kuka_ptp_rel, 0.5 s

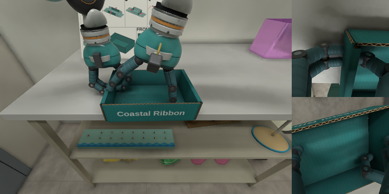R joints 91 40 -90 99 87 -57 -5, 431 6 847, 2 27 -96, 12 96 27, 126, tips 0 -75 145, 12 80 144, -12 80 144. L joints 89 42 -92 86 -91 65 -26, 495 104 808, 1 -5 -100, 3 -100 5, 5, tips 0 20 130, 12 -2 129, -12 -2 130. Torso joints 475. Base. Head 0 40. Camera 191 0 1037, 77 0 -64, 0 -100 0

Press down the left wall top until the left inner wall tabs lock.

R: PTP_REL {A1 2.85, A2 4.77, A3 4.64, A4 4.63, A5 5.38, A6 1.02, A7 -1.37}
R: GRIP(117.5)
R: SET_index({index_x 0.0, index_y 16.6, index_z -1.5})
R: SET_middle({middle_x 0.0, middle_y 35.4, middle_z -5.2})
L: PTP_REL {A1 -0.14, A2 -0.26, A3 0.02, A4 -0.54, A5 0.08, A6 0.01, A7 -0.34}
L: GRIP(0.0)
L: SET_thumb({thumb_x 0.0, thumb_y -8.2, thumb_z -4.1})
L: SET_index({index_x 0.0, index_y 6.1, index_z -3.8})
L: SET_middle({middle_x 0.0, middle_y 6.0, middle_z -3.1})
